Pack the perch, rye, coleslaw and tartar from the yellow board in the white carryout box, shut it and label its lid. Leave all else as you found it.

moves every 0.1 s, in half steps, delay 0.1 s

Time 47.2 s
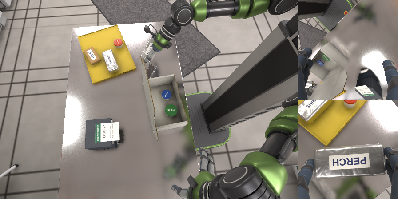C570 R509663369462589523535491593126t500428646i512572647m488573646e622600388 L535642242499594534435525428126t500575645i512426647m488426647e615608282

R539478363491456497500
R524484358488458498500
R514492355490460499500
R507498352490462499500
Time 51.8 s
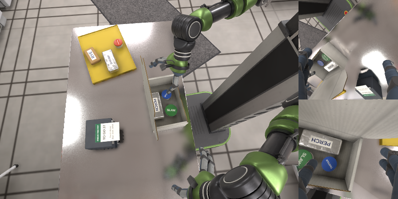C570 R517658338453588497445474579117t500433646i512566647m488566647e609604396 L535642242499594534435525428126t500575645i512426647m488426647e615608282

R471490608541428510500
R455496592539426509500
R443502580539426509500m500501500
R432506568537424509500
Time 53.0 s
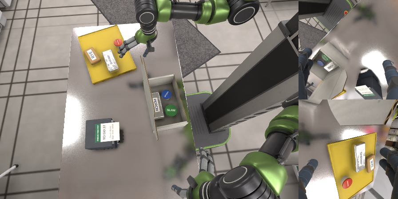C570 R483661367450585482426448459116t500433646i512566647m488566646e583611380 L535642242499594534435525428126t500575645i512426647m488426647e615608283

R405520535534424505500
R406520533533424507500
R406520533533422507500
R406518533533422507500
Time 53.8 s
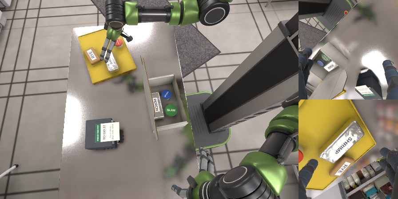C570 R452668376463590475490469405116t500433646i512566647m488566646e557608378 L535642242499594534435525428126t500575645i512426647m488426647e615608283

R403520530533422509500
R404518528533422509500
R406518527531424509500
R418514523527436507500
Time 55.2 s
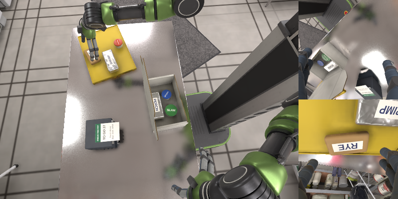C570 R428673383473594479553496415116t500433646i512566647m488566646e537601379 L535642242499594534435525428126t500575645i512426647m488426647e615608283

R503496499
hold
R503498499
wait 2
R502508501
R502518501
R503534503
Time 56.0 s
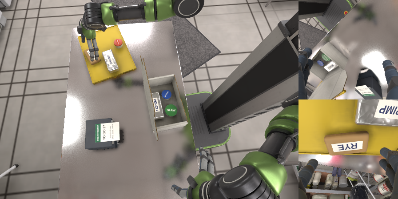C570 R428674383473594479553496415116t500433646i512566647m488566646e537601379 L535642242499594534435525428126t500575645i512426647m488426647e615608283

R503546503500498500500
R503550503
R504548501t500504500i500496500m500495500
R502538501t500505500i500495500
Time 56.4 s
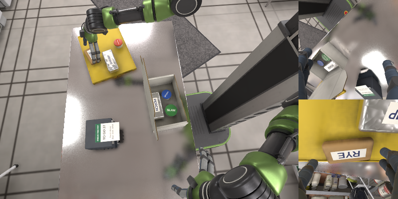C570 R428683383473594479553496416112t500435646i512564647m488564647e534599380 L535642242499594534435525428126t500575645i512426647m488426647e615608283

R502528501t500505500i500495500m500495500
R503516499t500505500i500495500m500495500
Rt500505500i500495500m500495500
Rt500505500i500495500m500495500
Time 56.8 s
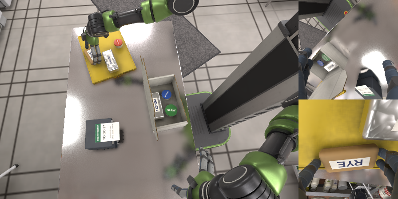C570 R428686383473594479553496416100t500441646i512558647m488558646e532598380 L535642242499594534435525428126t500575645i512426647m488426647e616608283

Rt500505500i500495500m500495500
Rt500502500i500495500m500494500
Rt500502500i500498500m500498500
Rt500506501i500496501m500496501
Rt500511501i500494501m500494501
R502498501m500493501
Rt500511501i500492501m500492501
R502496501t500510501 Lt500496500i500504500m500504500
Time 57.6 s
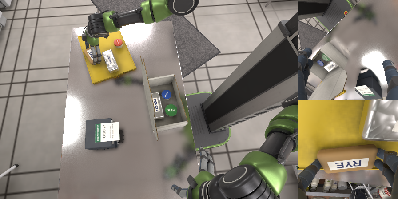C570 R428686383473594479553496416096t500444645i512556647m488556646e532598380 L535642242499594534435525428126t500574646i512427647m488427647e616608283

R502484501 Lt500488500i500512500m500512500
R502466501m500491501 Lt500488500i500512500m500512500
R504442499 Lt500489500i500511500m500511500
R513426498502502501500 Lt500489500i500511500m500511500
R545430492 Lt500489500i500511500m500511500
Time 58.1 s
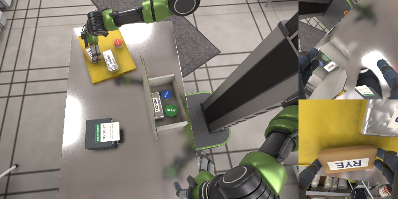C570 R429679383473594479553496415095t500444645i512556647m488556647e536600380 L535642242499594534435525428102t500560646i512441647m488441647e616608283

R583448486502506501500 Lt500489500i500511500m500511500
R618468482502506501500 Lt500489500i500511500m500511500
R639482478501508503500 Lt500489500i500511500m500511500
R648488477501508503500 Lt500489500i500511500m500511500
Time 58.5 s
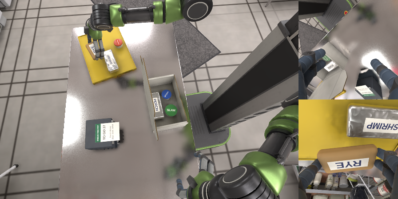C570 R440673382472594481551498414095t500444645i512556647m488556647e554607379 L535642242499594534435526428078t500548646i512453647m488453647e616608283

R651492478501508503500 Lt500489500i500512500m500512500
R651494478501508503500 Lt500489500i500512500m500512500
R651494478501508503500 Lt500488500i500512500m500512500
R650494476501508503500 Lt500497499i500503499m500503499
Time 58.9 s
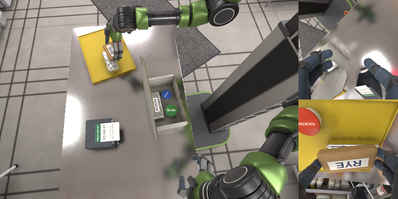C570 R464672378469594483547499412095t500444645i512556647m488556647e578611379 L535642242499594534435526428052t500535646i512466647m488466647e615608283

R651492472501508503500 Lt500487497i500510498m500510498
R648488464499510502500 Lt500497499i500502499m500502499
R642482452496512501500 Lt500487497i500510498m500510498
R628474434494512500500 Lt500501501i500501501m500501501
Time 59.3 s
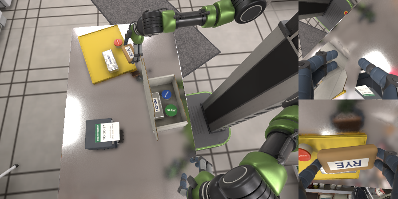C570 R490670373467593485542500409095t500444645i512556647m488556647e599608384 L535642242499594534435526428034t500525644i512474646m488474646e615608282

R615468417491514497500 Lt500494499i500505500m500505500
R597464398489516496500 Lt500504502i500498501m500498501
R580464384486516497500
R563468372486516497500
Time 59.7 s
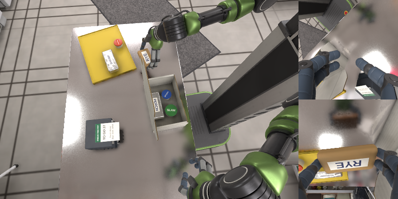C570 R505665361466593484535496406095t500444645i512556647m488556647e605606395 L535642242499594534435525428029t500523645i512477646m488477646e615608282

R550474363486516497500
R536482354488516498500 Lt500501500
R527490348487516500500
R519498346489514501500
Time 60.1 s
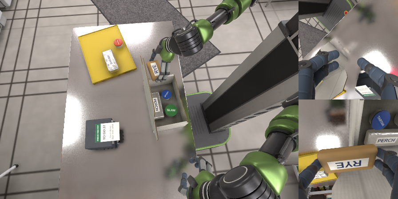C570 R513661337464591480525489404095t500444645i512556647m488556647e594608396 L535642242499594534435525428034t500526645i512475646m488475646e615608282

R514504348490514503500
R510506368493510502500
R506506396493508502500
R504502434
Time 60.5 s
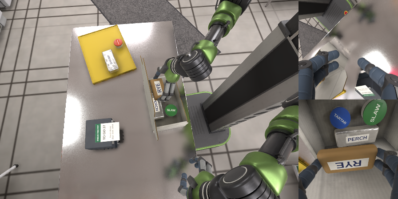C570 R515662318462590479520486403095t500444645i512556647m488556647e582610385 L535642242499594534435525428034t500526645i512475646m488475646e615608282

hold
hold
hold
hold
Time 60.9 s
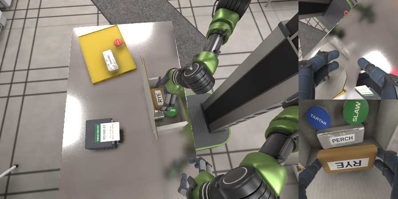C570 R515662312461590478518485403095t500444645i512556647m488556647e581611382 L535642242499594534435526428034t500526645i512475646m488475646e615608282

hold
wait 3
L503498503
hold
hold
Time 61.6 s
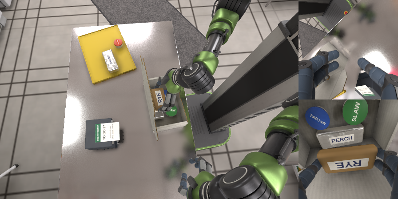C570 R515662311462590478518484403095t500444645i512556647m488556647e581611382 L535642242499594534435525428034t500526645i512475646m488475646e615608283

hold
R497514501504500499500 L502498501
R494530500510500497500
R488554498518500491500
R485572499523498489500
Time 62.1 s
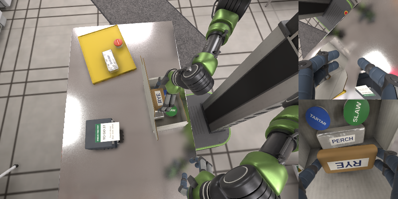C570 R514665311462591481518487403095t500444645i512556647m488556647e579611380 L535642242499594534435525428034t500526645i512475646m488475646e615608283

R488572498520498490500
R494560500
R497546501
R501534503503500499500t500508501i500494501m500494501
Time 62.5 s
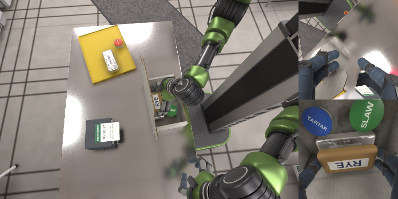C570 R512676311467594490519496402095t500444645i512556647m488556647e576610374 L535642242499594535435526428034t500526645i512475646m488475646e615608283

R503524503t500503500i500498500m500498500
Rt500499500i500501500m500501500
R502504501t500498500i500502500m500502500
Rt500497500i500503500m500503500
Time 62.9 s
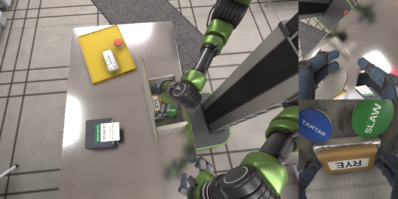C570 R512680311467594491519497402098t500442645i512557647m488557646e575610373 L535642242499594534435525428034t500526645i512475646m488475646e615608283

Rt500496500i500504500m500504500
Rt500492500i500507500m500507500
Rt500494500
Rt500496500
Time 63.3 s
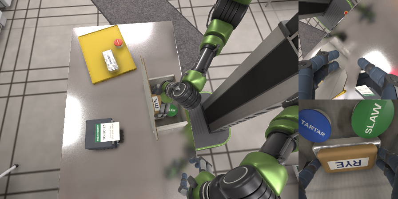C570 R512680311467594491519497402109t500436645i512563647m488563647e575610373 L535642242499594535435526428034t500526645i512475646m488475646e615608283

Rm500501500
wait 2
R501486503 L497496508498504499500
R501472503 L490494516497508497500
R503448503495500502500 L480490527496516494500
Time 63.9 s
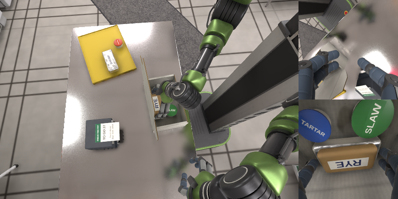C570 R512679311467594490519497402114t500434645i512565647m488565647e576610373 L535642242499594534435525429034t500526645i512475646m488475646e615608282

R507428505490500505500t500505500i500496500m500496500 L471486534494520492500
R514412513483496507500t500512500i500488500m500488500 L467484541493524489500
R517402525479488505500t500512500m500488500 L463482545493524489500
R513404553487466495500t500512500i500489500m500488500 L463482546493526489500
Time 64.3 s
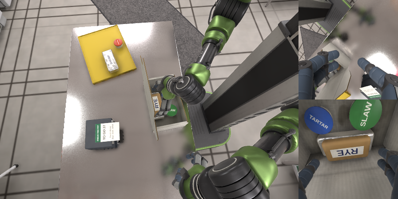C570 R513666312465592483521490403096t500443645i512556647m488556647e579611380 L529640248508595530428527436034t500526645i512475646m488475646e612609277

R506406576497446484500t500512500i500489500m500488500 L463482546493526489500
R501410596508428475500t500512500i500488500m500488500 L463482545491526489500
R498412603516422472500t500512500i500488500m500488500 L463482545491526489500
R496412604519418470500t500512500i500488500m500488500 L463482545491526489500
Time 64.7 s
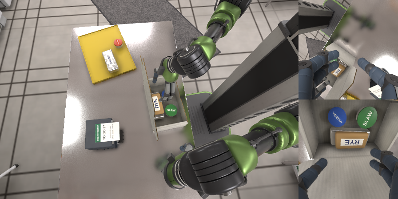C570 R514652325483595475549486414069t500457645i512543647m488543647e587610389 L524637255518595524421529446034t500526645i512475646m488475646e605610272

R493412601521416469500t500512500i500488500m500488500 L463482545491526489500
R486414595521416471500t500512500i500488500m500488500 L463482545491526489500
R476418587522414472500t500503500i500496500m500497500 L463482545491526489500
R463430572521414471500t500504499i500497499m500497499 L463484545491526489500
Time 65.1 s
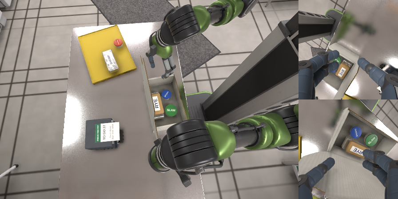C570 R513640338506598481577484438045t500469646i512532647m488531647e588610386 L518635260526595517417531454034t500526645i512475646m488475646e596611270

R446444553519412470500t500503500i500496500m500497500 L465486547491526490500
R430464531515412469500t500504500i500495500m500495500 L466490550491526490500
R420482512512414470500 L470492549493524491500
R426496500507426473500t500503500m500498500 L476496545494520492500
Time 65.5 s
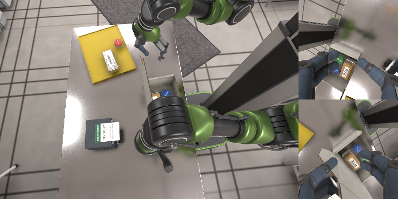C570 R505632346527596498594474476038t500472645i512528647m488528647e574610377 L513633267534594508413534465034t500526645i512475646m488475646e587610270

R441504494505442479500t500506499i500496499m500496499 L484498535496516492500
R466504495503462486500t500502500i500498500m500499500 L492498523498510495500
R484502497t500499500i500499500
hold
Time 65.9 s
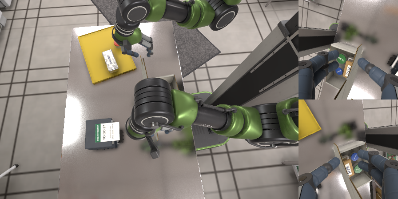C570 R496632346537592511593463504032t500476645i512525646m488525646e564609372 L510633273538592503412537471034t500526645i512475646m488475646e583609271

hold
hold
hold
hold
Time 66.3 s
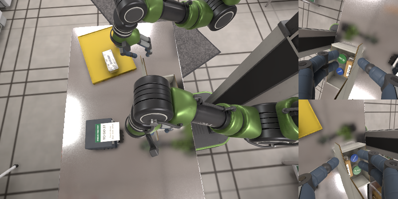C570 R496633346537592512592462506034t500474645i512525646m488526646e564609372 L510632273538592502412537472034t500526645i512475646m488475646e583609271

hold
hold
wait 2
R502508501t500504500i500496500m500496500 L502508501t500496500i500503500m500503500
R502518501i500495500m500495500 L500518500t500495500i500504500m500504500
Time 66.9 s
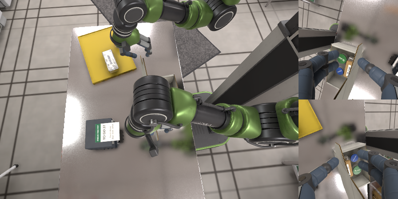C570 R495633346537592512593463506034t500474645i512525646m488525646e564609372 L510632273538592503412537472034t500526645i512475646m488475646e583609271

R502534501t500504500 L500532500
R503544499t500504500i500495500m500495500 L500544500t500495500i500504500m500504500
R503550499t500504500i500495500m500495500 L502548501t500495500i500504500m500504500
R504548499t500504500i500495500 L502548501t500495500i500504500m500504500
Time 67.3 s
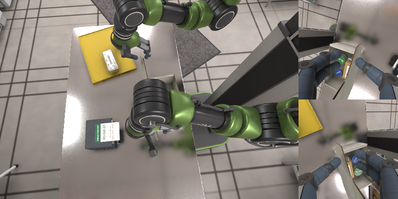C570 R495639346537592512592462506022t500479645i512519646m488519646e566609373 L509639273538592503412537472022t500520645i512480646m488480646e585610271

R504540501t500504500i500495500m500495500 L502542501t500495500i500504500m500504500
R502532501t500504500i500495500m500495500 L502532501t500495500i500504500m500504500
Rt500504500i500495500m500495500 L502520501t500495500i500504500m500504500
R502510501t500504500i500495500m500495500 Lt500495500i500504500m500504500
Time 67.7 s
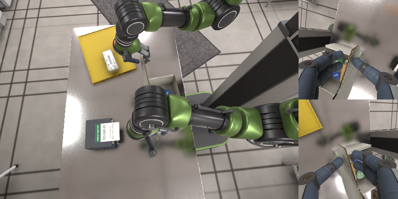C570 R495644346537592512592462506013t500484645i512514647m488514647e567610374 L509644273538592503412538472013t500514645i512484646m488484646e587610271

Rt500504500i500495500m500495500 Lt500495500i500504500m500504500
Rt500504500i500495500m500495500 Lt500495500i500504500m500504500
Rt500504500i500495500m500495500 Lt500501500i500504500m500504500
Rt500504500i500495500m500495500 Lt500502500i500504500m500504500
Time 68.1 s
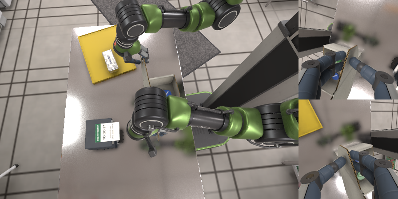C570 R496645346537592512592462506003t500489645i512508647m488509647e568610374 L509645273538592503412537472003t500509646i512489646m488488646e587610271

Rt500500501i500499500m500499500 Li500504500m500499500
Rt500505498i500496498m500495498 Li500504500m500499500
R502500501500502500500t500511494i500492495m500491495 Li500504500
R506500502500510500500t500516492i500489494m500488494 L506498500500492500500t500498499i500501499m500502499
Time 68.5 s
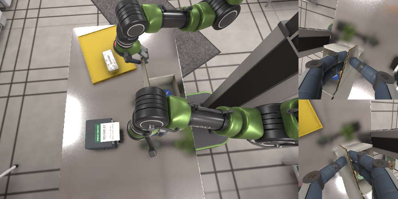C570 R495645346537592512593463506000t500490645i512506646m488508647e567610374 L509645273538592503412537472004t500511645i512493647m488489646e587610271

R510498501500520500500 L510498501500482500500t500492497i500505498m500507498
R514498503497534501500i500489495m500488495 L516498501502468501500t500486494i500509496m500511496
R520498503497544501500 L520498503501456503500t500485493i500510495m500511496
R522498503497552501500 L523498506503446503500t500486493i500510495
